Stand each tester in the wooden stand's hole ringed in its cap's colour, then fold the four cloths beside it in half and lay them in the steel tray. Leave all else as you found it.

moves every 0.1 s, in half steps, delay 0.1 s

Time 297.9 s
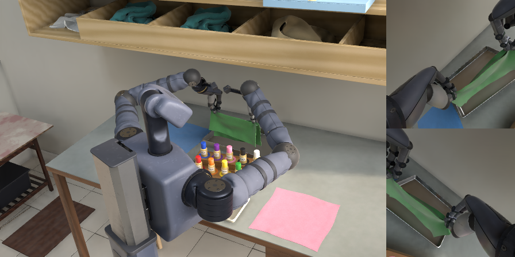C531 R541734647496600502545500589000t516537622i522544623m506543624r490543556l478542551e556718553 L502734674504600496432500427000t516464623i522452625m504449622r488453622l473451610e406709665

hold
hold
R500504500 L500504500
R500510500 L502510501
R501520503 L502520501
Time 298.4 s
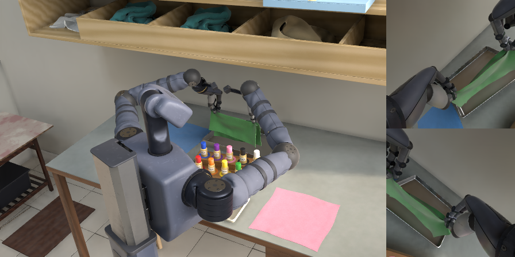C531 R541735647496600502545500589000t516537622i522544623m506543624r490543556l478542551e556718553 L502734674504600496432500427000t516464623i522452625m504449622r488453622l473451610e406709665

R505528504 L503530503
R506538505 L506538507
R508544508 L508542508
R510546511 L510544511501500498500
R512544516503502497500e499516497 L512544516504500495500
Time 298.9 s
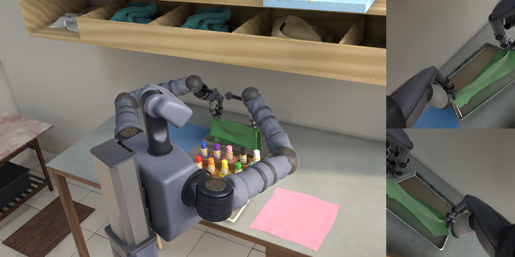C531 R542743648496600502545500589000t516537622i522544623m506543624r490543556l478542551e556723553 L504743676504600496432500427000t516464623i522452625m504449622r488453622l473451610e406712665

R515538520506500496500 L514540522506500496500
R518534523506500496500 L515536524506500496500
R521534527507500494500 L521532527507500494500e506508501
R522530529509500495500 L522528529507500494500e508504501
R522526529509500495500 L522528529507500494500
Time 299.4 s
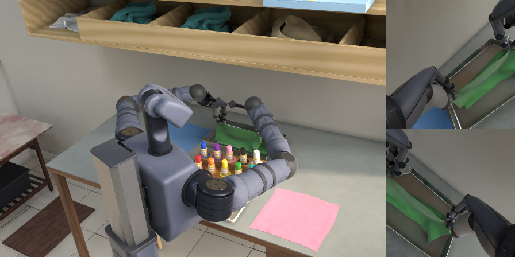C531 R547754655499600506546495589000t516537622i522544623m506543624r490543556l478542551e554727553 L508754682507600501432506427000t516464623i522452625m504449622r488453622l473451610e407716666

R522528529507500494500 L522528529510500493500
R522528529508500492500 L522528529510500493500
R520532529510500493500 L521530527510500493500
R521532527510500493500e493504506 L519532526510500493500
R519534526510500493500e496496505 L519534526510500493500
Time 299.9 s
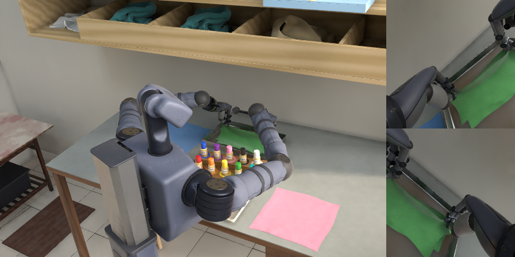C531 R553762663504599514545485588000t516537622i522544623m506543624r490543556l478542551e551731556 L514762691513599509432515428000t516464623i522452625m504449622r488453622l473451610e410719666

R517534525511500494500e497492507 L519534526510500493500
R516534523510500493500e493496510 L518534523508500492500
R515530520507500494500e491494511 L515532520504500495500
R512526516e490490513 L511526516503500497500
R509516510503500499500 L509516510
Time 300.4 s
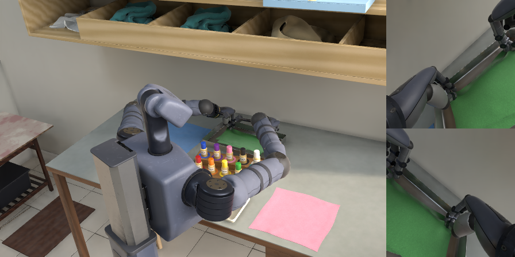C531 R558772670510597522544476587000t516537622i522544623m506543624r490543556l478542551e549730558 L519772698518597516433524430000t516464623i522452625m504449622r488453622l473451610e414724666

R504510506 L504510506503500499500
L501506503
hold
hold
hold
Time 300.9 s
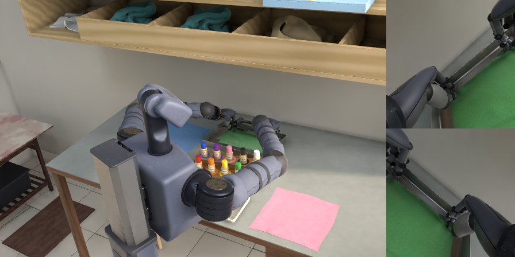C531 R559774672510597523544475586000t516537622i522544623m506543624r490543556l478542551e548729559 L521774699519597517433526430000t516464623i522452625m504449622r488453622l473451610e415725666

Rt503527487i496488494m498489491r500500501 Lt503470486i497519490m500503499r500498500l499499500
Rt501514495i500501499m500502497r500499502l500500502 Lt501484494i499503498m500495501r500492500l499493500
Rt499497501i502515502m501517501r500499505l501497505 Lt500502500i499488500m500487502r499483500l499485501
Rt499489503i502518502m500520502r500498505l501497507 Lt499509502i500483500m500486502r500486500l499482500
Rt498485503i501517501m500521502r500499504 Lt499513503i500483500m500489502r501492499l500489500
Ri500511500m500510501l500500504 Lt499509502i500490500m500495501r500494500l501494499
Rt499493501m500503500r500500502l500500502 Li500498500
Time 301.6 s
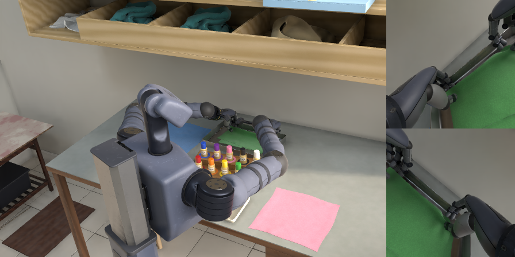C531 R560774672510597523544475586016t515531624i524561625m506563625r490541562l479539557e548729559 L521774700519597517433526430020t515470624i521436625m504435625r488438622l471434610e415725666

Rt500495501i499502500m500502501r500500502 Lt500501500
R502502501m500502501r500500502
Rr500500502
hold
Rt500498500r500499501 Lt501501500
Rm500503501r500499501
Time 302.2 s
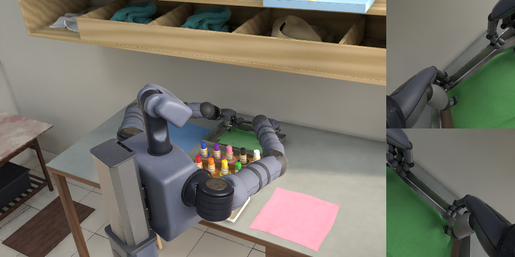C531 R559774672510597523544475586026t515526625i523567625m506565625r490541565l478539559e548729559 L521774699519597517433526430024t515473624i521434625m504434625r487434622l472432609e415725666

R502500501t500499500 L502498501
R502496501 L500494500
R501488498 L501486498t499500500
R497476497 L499476497
R495464496t500501500m500499500 L496464494497500501500
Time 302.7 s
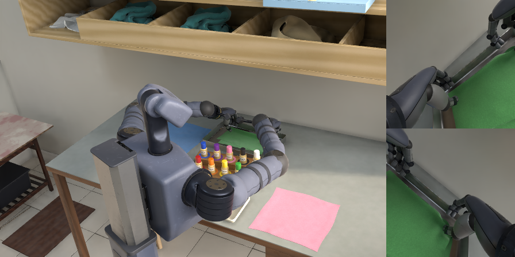C531 R560772672510597523544475586027t515525624i523567625m506568626r490540566l478539559e548729559 L521772699519597517433526430025t515474624i521434625m504433625r487434622l472432609e414725666

R494454495499500502500t500502500e512462499 L494454493t500499500
R491448490497500503500e515452496 L493448490499500502500
R489444484495500502500m500499499e515458491 L489446484497500503500
R484444477494500504500 L484444477493500506500
R479444473492500508500 L482444472490500507500
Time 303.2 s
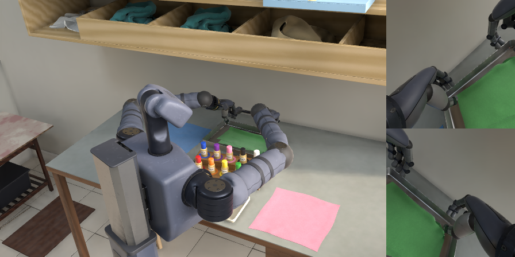C531 R557759669509597520544478587025t515527624i523567625m506566625r490540566l478539559e552720558 L518759696517597515433522429024t515473624i521434625m504433625r487433622l472432609e413720666

R478448471490500509500 L479446469490500507500
R477450468488500508500 L477452468490500509500
R477454468489500506500 L477456468490500509500
R478458471490500507500 L478458471490500507500e493474501
R483466475492500508500 L481464474491500505500
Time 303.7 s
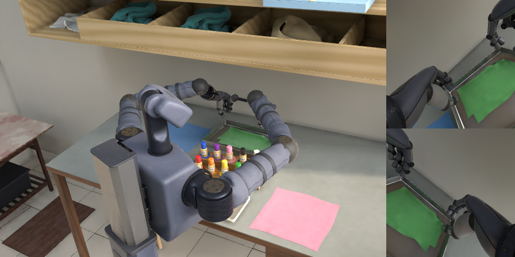C531 R551745660503599511546489588025t515527624i523567625m506566625r490540566l478539559e555712555 L512745687510599506432511428024t515473624i521434625m504433625r487433622l472432609e410715666

R485472480493500506500 L485472480493500506500
R489480486 L491482485496500505500
R495488491497500501500 L495488491497500503500
R498494495497500501500 L498492495
hold
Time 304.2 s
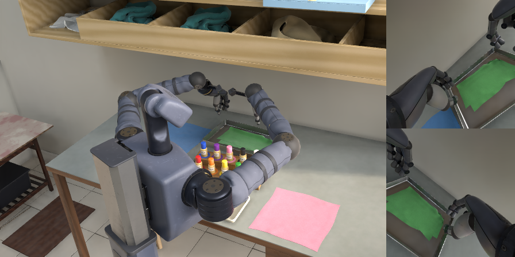C531 R548740656499600507546494589025t515527624i523567625m506566625r490540566l478539559e556708553 L509739683507600501432505427024t515473624i521434625m504433625r487433622l472432609e409711666

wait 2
Rt500499500i500502501
Rt500491502i500511503m500507502r500499505l501500501
Rt500477502i499523502m500520503r499501525l501498514
Rt500468500i498533499m499529502r496528550l499510538
Rt500470497i498525497m498530499r496561549l494542547
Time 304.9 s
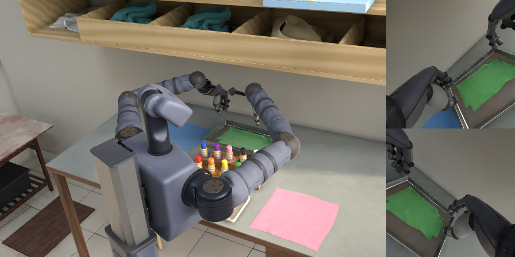C531 R548739656499600506546495589044t515518626i523578628m506574627r490538574l479538563e556707553 L509739683507600501432505427024t515473624i521434625m504433625r487433622l472432609e409711666

Ri498516496m498521497r498560528l492562529
Ri499506498r501535506l494551506
Rm499505499r501515498l499524494
Rr500508499l500511495
Rt500507501i500494501m500496500r500499499l500497501 Lt500504500i500496500m500496500r500496500l500496500
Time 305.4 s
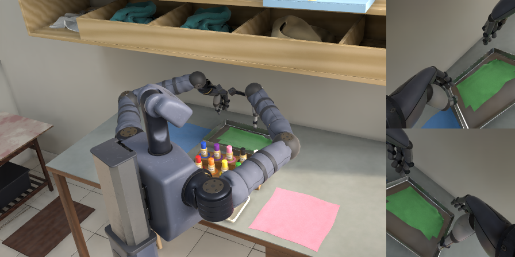C531 R548739656499600506546495589096t515488623i521605624m504605625r488601623l472598606e556707553 L509739683507600501432505427024t515473624i521434625m504433625r487433622l472432609e409711666

R502500495t500516501i500484501m500488500r500489500l500489504 L502500496t500511500i500489500m500489500r500489500l500489500
R505500489t500515501i500485501m500488500 L503500488
R510498478t500512500i500487500m500488500r500489500l500488501 L509500475
R515498467499500502500t500512500i500487500m500488500r500489500l499493499 L515498467
R520498454499498502500t500512500i500488500m500488500r500489500e530498461 L520498454l500499500
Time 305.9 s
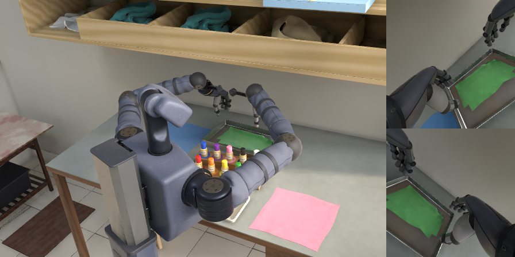C531 R549739653499600506546495589072t515504624i521589625m504593625r487593622l473584611e558708551 L510739680507600501432505427045t515483624i521423625m504423625r487423622l472421609e410711666

R525498443t500505500i500495500m500488500r500489500e536498448 L524496441500498500500
R533498431500498500500t500503500i500497500m500495500r500495500e541502433 L530498428
R538498420497498501500t500498500i500499500m500499500r500496500 L534498419497498501500
R540494415497498501500t500506500i500496500m500500499 L536494413497498501500
R539496412t500502500i500499500m500498500 L538494410499498502500e570484496
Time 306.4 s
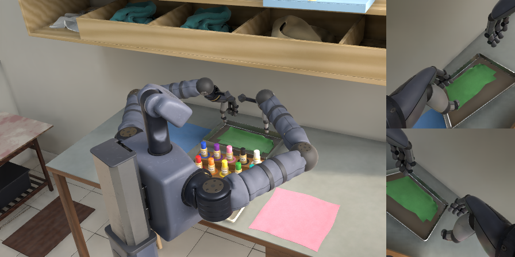C531 R557739636498600506545495589050t515514624i521578625m504580625r488579622l472579609e568708535 L517739663507600500433504426046t515484624i521423625m504422625r487423622l472420609e421710667

R539498412499498502500t500506500i500497500 L539496408
R539496412499496502500t500499500i500501500 L539498408500498500500
R541496413497496501500t500499500m500499500e517500411 L538498410498498499500
R541498413 L538498410497498501500
R539496412497498501500 L536496409499498502500
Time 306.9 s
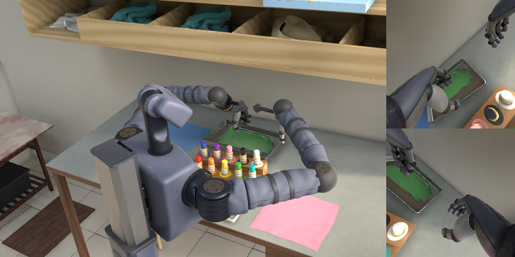C531 R568738612498600505542496591045t515517625i521576625m504578625r488578622l472579609e576710511 L528738638507600499434504425046t515484624i521423625m504422625r487423622l472420609e442707664

R539496412 L536496409499498502500e584480463
R540498410497498501500 L538496410e583478456
R539498412499496502500 L536498409498498499500e577464449
R535500412 L532502407498496499500e567450447
R530504408497498501500 L529502406e564448441
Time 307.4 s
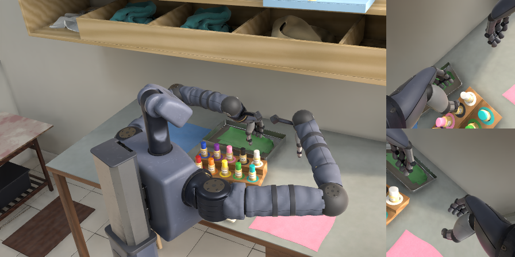C531 R579737588497600504540498591046t515516624i521577625m504578625r488578622l472579609e576712486 L538737613505600498436502423046t515484624i521423625m504422625r487423622l472420609e465701653

R524508406 L523508405e560450435
R517512407 L516512404499500502500e555462435
R511516406 L509516406e555486435
R505522406 L505522406e552490433
R499524408 L500526406498500499500e544482430
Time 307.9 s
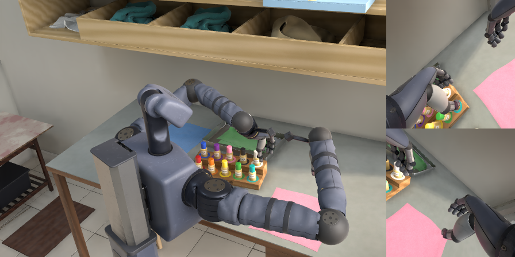C531 R585740562496600503540499592046t515516624i521577625m504578625r488578622l472579609e568713461 L544740586505600498437502423046t515484624i521423625m504422625r487423622l472420609e482690636

R497528409 L497528409e541488428
R498542416 L495542417
R499560429 L496560430e540540444
R499576453497500501500 L498576455e532562466
R499584478 L501582478e523584488
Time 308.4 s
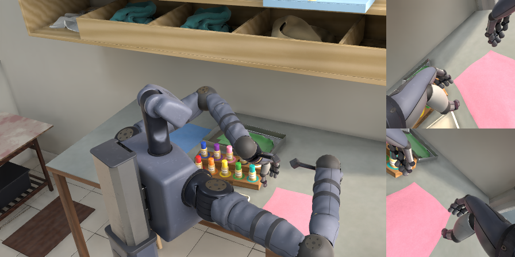C531 R585751538497600503540498592046t515516624i521577625m504578625r488578622l472579609e552712439 L544751562505600498437501422046t515484624i521423625m504422625r487423622l472420609e494692617

R499580493 L501580494e514592498
R498570499 L499570497e506592505
R500554500e502502501 L498554499e500580504
R500542500 L500542500e497564501
R500530500 L499530502
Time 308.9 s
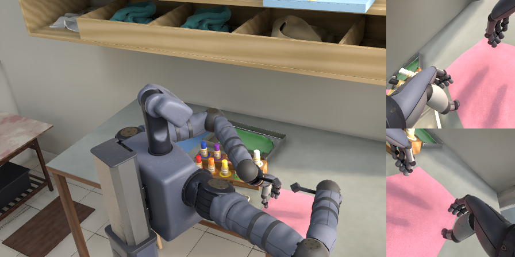C531 R585771535496600502539500592046t515516624i521577625m504578625r488578622l472579609e550712437 L544771559505600497437501423046t515484624i521423625m504422625r487423622l472420609e498715616

R500518500 L499518502
L500508500
hold
hold
R499500502
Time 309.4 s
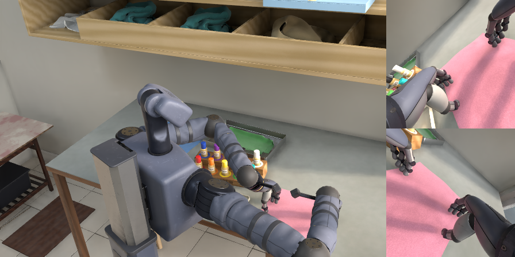C531 R585775535496600502540500592046t515516624i521577625m504578625r488578622l472579609e550713438 L544775559505600497437501423046t515484624i521423625m504422625r487423622l472420609e497720616

hold
hold
R499506502 L499506502501500503500
R501512503499500497500 L501512503503500503500
R501514503 L504514502
R499510502501500498500 L502510501
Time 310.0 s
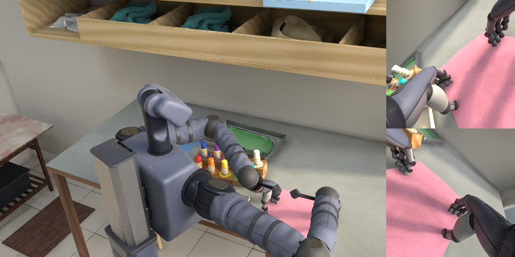C531 R585777535497600502540500592046t515516624i521577625m504577625r488578622l472579609e551713438 L544777560504600498437501422046t515484624i521423625m504423625r487423622l472420609e498720615

R500512500t500501500
hold
Rt501502500
hold
R500510500 Lt501500501m500500501
hold
Rt502502500
Rt502503500 L502508501
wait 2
Rt501506500i500495500m500495500r500495500l500494500 Lt501494499i500505500m500505500r500505500l500504500
Rt501505500 L500510500503500499500
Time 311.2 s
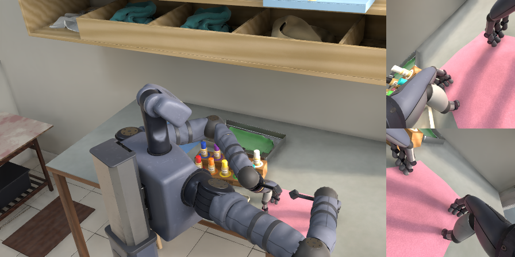C531 R585777535498600502540499592047t514515624i521577625m504577625r488578622l472579609e551713439 L544777560503600498437501423046t514484625i521423625m504423625r487423622l472420609e498721615

Ri500495500r500494500l500494500 Li500505500r500506500l500504500
Rt501500500i500495500m500495500r500494500l500494500 L501508503t501500500i500504500m500505500r500506500l500504500
R502510501i500495500m500495500r500494500l500494500 L503508503i500504500m500505500r500506500l500505500
Ri500495500m500495500r500494500l500495500 Li500504500m500505500r500506500
Ri500495500m500495500r500494500l500495500 L502510501i500504500m500505500r500506500l500505500
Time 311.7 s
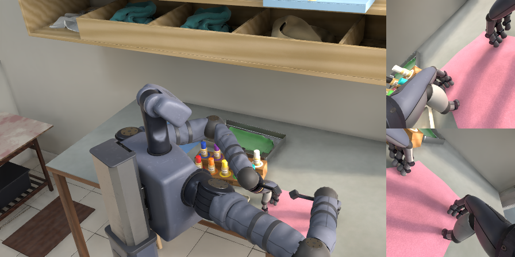C531 R585777536498600502540499592040t514515624i521569625m504571625r488569622l472570609e551713439 L544777560504600499437502423040t515484624i521430625m504428625r487431622l472427609e498720615

Ri500495500m500495500r500494500l500495500 Li500504500m500505500r500506500l500505500
Ri500495500m500495500r500494500l501495500 Li500504500m500505500r500506500l500505500
Ri500495500m500495500r500494500l501495500 Li500504500m500505500r500506500l501506500
Ri500495500m500495500r500494500l500495500 Li500504500m500505500r500506500l501506500
Ri500494500m500495500r500494499l500496500 Li500505500m500503500r500506500l500506500
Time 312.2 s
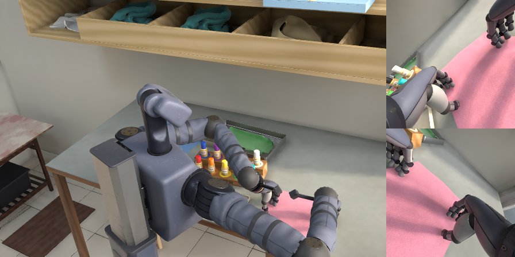C531 R585777536498600502539499592035t514514624i521562626m504566625r488560622l473562609e551713439 L545777560504600499437502423035t514484624i521436625m504433625r487441622l472435609e498720615

Ri500494500m500495500r500494499l500495500 Li500505500m500500499r500506500l500506500
Ri500493500m500495500r500494500l500495500 Li500505500m500499500r501506500l500506500
Ri500492499m500494500l500495500 Li500505500r501506499l500506500
Ri500497499m500494500r500495500l500495500 Lt501499500i500505500r500505499l500506500
Rm500494499r500496500l500495500 Li500505500l500506500
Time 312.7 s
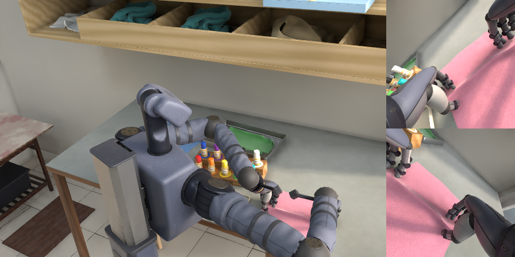C531 R585777536498600503539498592028t515515624i521556627m504559626r487551622l472554609e551713439 L545777560504600499437502423030t514484624i521443626m504434625r488450622l472444610e498720615

Rm500494499 Li500506499l500505500
Rt501517498i500492498m500497499r500500499l501499500 Li500507499
Rt503532493i499484494m500495497r500501500 Li500507498
Rt505545485i498478490m501491495r500499500l500499500 Lt501495500i500505499r500498501l501500500
Rt504536485i498481491m501490495r500499500 Lt502482498i499507497m500503499r500494500l501494500
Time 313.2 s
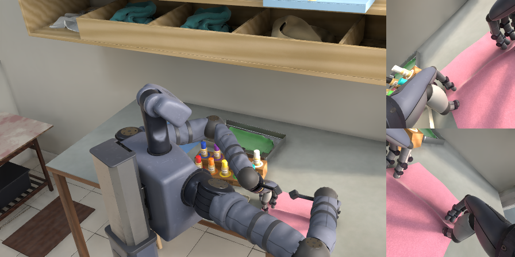C531 R585777535498600502540499592008t515527623i521547624m504552624r487548621l473550609e551713439 L545777560504600499437502423027t514484624i522449626m504434625r487453621l472451610e498721615

Rt504531486i497482491m500490496 Lt503467492i498514494m500507498r500495500
Rt504531486i498481490m500490497 Lt505455484i497521489m500511496r500497500l500497500
Rt504532485m501490496 Li497517491m500510497r500502500l500501500
Rt504534485m502489496 Lt504469486i495519490m500508498r500504500l500504500
Rt504534484 Lt505469486r500504500l500504500
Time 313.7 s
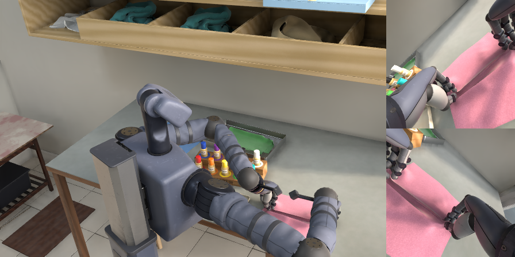C531 R585777535498600502540499592000t515533622i521545624m506548624r487547621l472549609e551713439 L545777559504600499437502423002t515466622i522453624m504444622r487448622l473446610e498721615

Lt505469486i497521489m500504500r500503500
Rt504534484m502490495 L500506504t505468485m501504500l500502499
Lm501505499
Lt505468484
hold
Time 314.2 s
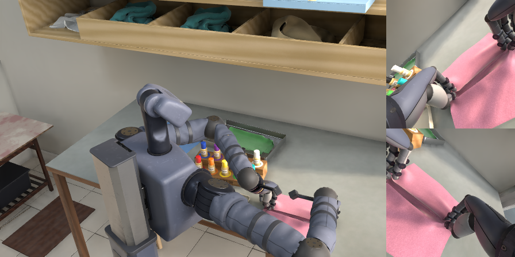C531 R585777536498600503539498592000t515535623i521547624m503545624r487547621l472549609e551713439 L544777559505600499437502423000t514463622i521451625m505450622r487453621l473451609e498721615

Li497523488
hold
L500508504
hold
Rt504534483
L500510504
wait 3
R503506497 L500506504e498508504
R503504497 L500504504e498518499
R503496497 L501498503
R503488497 L501490503
R503480499 L499480502
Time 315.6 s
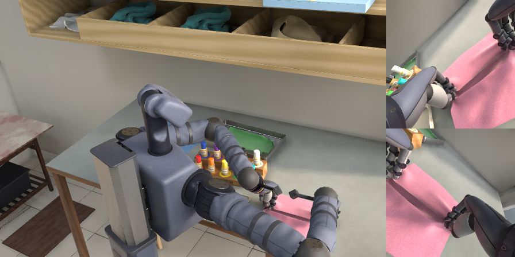C531 R585777536498600502539499592000t515535623i521547625m503545624r487547621l472549609e551713438 L545777559504600499437502423000t514463622i521451625m505450622r487453621l473451609e497723615

R500474500 L497472501
R500470500 L497470501
R500472500 L499472502
R501478498 L500478500
R500482500 L498484499
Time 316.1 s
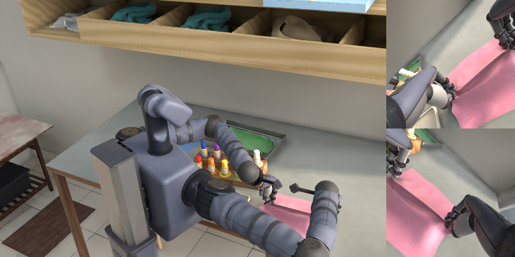C531 R585770536498600502540499592000t515535623i521547625m503545624r487547621l472549609e550712438 L545770560504600499437502422000t514463622i521451625m505450622r487453621l473451609e498720615

R500488500 L498488499
R502492501 L499492502
hold
hold
R500500500
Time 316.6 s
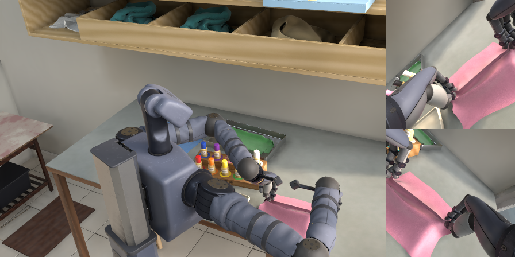C531 R585767536498600502540499592000t515536623i521547625m503545624r487547621l472549609e550712437 L545767560504600500437502422000t514463622i521451625m505450622r487453621l473451609e498718615

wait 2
R500496500 L499496502
R500492500 L499490502
R502482501 L499482502e500476504
R502474501e500500500 L501474503e500464504
R503464503e500494500 L502464505e498456504
R504454506503498499500 L502454505e497440501
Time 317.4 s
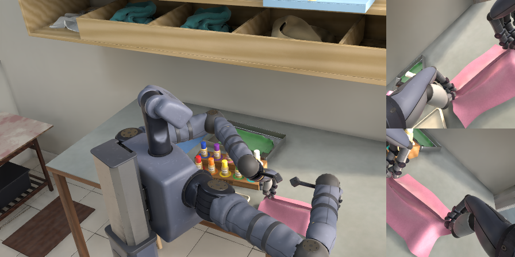C531 R585763536498600502540499592000t515536623i521547625m503545624r487547621l472549609e550712437 L545763560504600500437502422000t514463622i521451625m505450622r487453621l473451609e498714616

R504446506 L502446505e494430504
R506436507501500498500 L503438508e489416500
R511430516 L508432517501500498500e483416503
R515432526 L514432528503500499500e482444512
R525444546 L524444545e481468524
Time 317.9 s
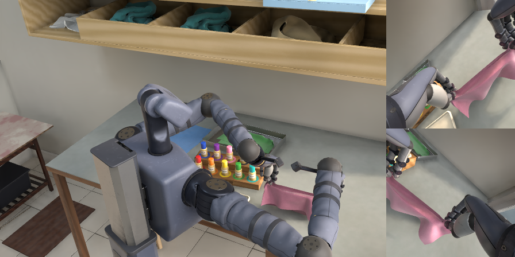C531 R587748538499600503539497592000t515536623i521547625m503545624r487547621l472549609e552712440 L546748562505600500437503422000t514463622i521451625m505450622r487453621l473451609e495694616

R534460561 L532462560e478482534
R539478570500500500500 L538478572e478494539
R540490572 L541492575e478502539
R540498572 L541498575
R540498572 L539498574
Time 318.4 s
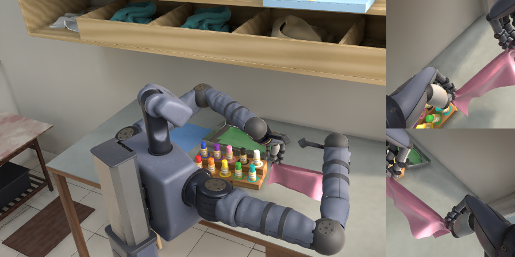C531 R596738554498600503539498592000t515536623i521547625m503545624r487547621l472549609e566713457 L555738578504600500437503422000t514463622i521451625m505450622r487453621l473451609e490690625

R541496571 L539500574
R538496572e527494571 L540500577
R538498572 L540500577
R540496572 L538500576
R538498572 L538500576e492504514
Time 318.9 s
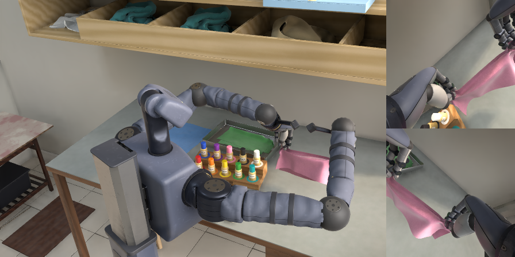C531 R607737575498600503539498592000t515536623i521547625m503545624r487547621l472549609e574713479 L566737599504600500437503422000t514463622i521451625m505450622r487453621l473451609e486692632

R535498575 L536500577
R525496577 L525498581
R513496580 L513498584
R493498580 L493500584
R476498575501502498500 L475502581500502500500
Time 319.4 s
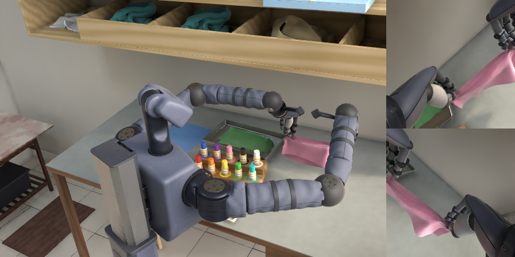C531 R615737596498600503539498592000t515536623i521547625m503545624r487547621l472549609e577712502 L574736620504600500437503423000t514463622i521451625m505450622r487453621l473451609e483694636

R457498566e495490546 L459500574e449500552
R445498559500502500500e495488537 L447498566500502500500e440494552
R436498550500502500500 L436498555
R430500545500502500500 L431502548499502502500
R429500543500502500500 L431502548
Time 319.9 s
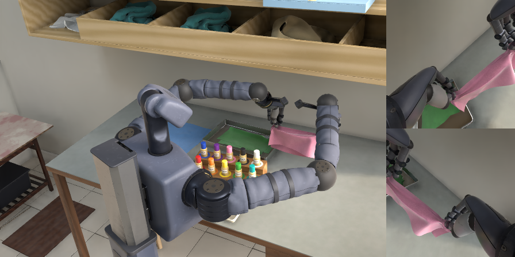C531 R602737614498600503541498591000t515536623i521547625m503545624r487547621l472549609e575710515 L562736639505600500436503423000t514463622i521451625m505450622r487453621l473451609e468694650

R429500541500502500500 L431502548499502502500
R429500543499502502500 L431500546e425502537
R429500543497502501500 L430498545497502501500e424502532
R431500542 L430498545e424504528
R430500543500502500500 L431500546499502502500e424508523
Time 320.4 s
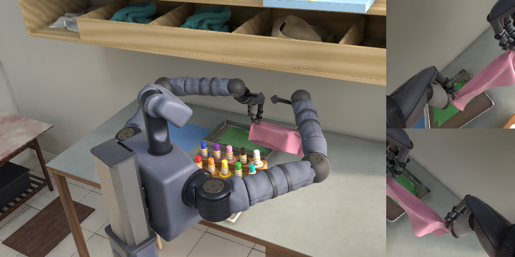C531 R582737626498600502543499590000t515536623i521547625m503545624r487547621l472549609e573709525 L543736652504600499434502425000t514463622i521451625m505450622r487453621l473451609e448696661

R429500541 L431500546e424508519
R429500541499502502500 L431500546499502502500e423512516
R431500542 L431500546500504500500e425510511
R433500542500502500500 L431500546
R436500540 L437500542499502502500
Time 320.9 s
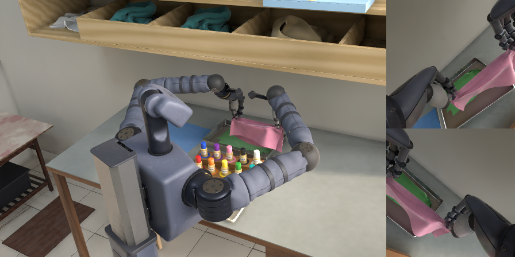C531 R563737638497600502544500590000t515536623i521547625m503545624r487547621l472549609e567707537 L523737664504600498433501426000t514463622i521451625m505450622r487453621l473451609e426698666

R443498534500502500500e474486539 L444500537
R453500527 L453500532
R461500524 L460498526500502500500e458504497
R468500518 L469498521e467498496
R476500514 L476500515
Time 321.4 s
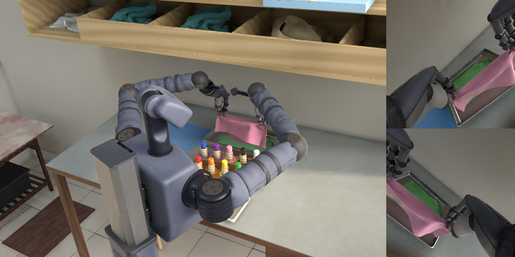C531 R548737647497600502546500589000t515536623i521547625m503545624r487547621l472549609e560704548 L509737674503600498432500427000t514463622i521450625m505450622r487453621l473451609e410702665

R485500509497502501500 L484500511
R491498505 L490500507
R497500503500500500500
R500500500
hold
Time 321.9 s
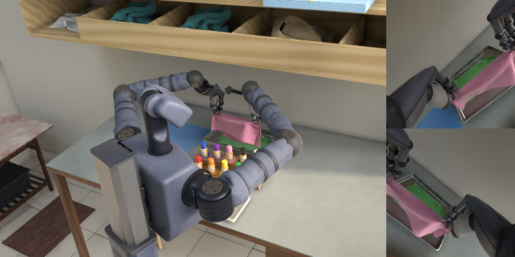C531 R543737649497600501546501589000t515536623i521547625m503545624r487547621l472549609e557704551 L504737677503600497432500427000t514463622i521450625m505450622r487453621l473451609e406702665

hold
hold
hold
hold
hold
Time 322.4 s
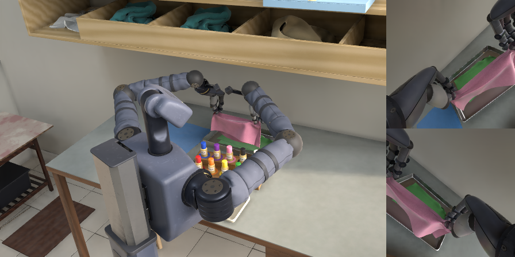C531 R543737649497600501546501589000t515536623i521547625m503545624r487547621l472549609e558704551 L505737677503600498432500427000t514463622i521450625m505450622r487453621l473451609e406702665

hold
hold
hold
hold
hold
hold
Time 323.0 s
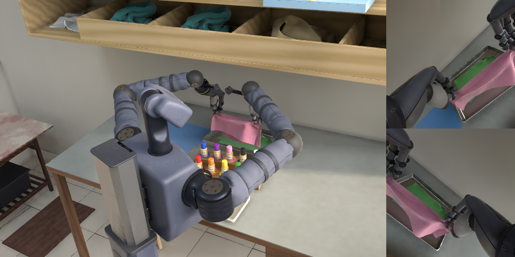C531 R543737649497600501546501589000t515536623i521547625m503545624r487547621l472549609e558704551 L505737676503600498432500427000t514463622i521450625m505450622r487453621l473451609e406702665

hold
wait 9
R500500500500498500500
R500502500500496500500 L499500502499502502500
R502504501500494500500 L499502502499504502500
R502506501500492500500 L502506501500504500500
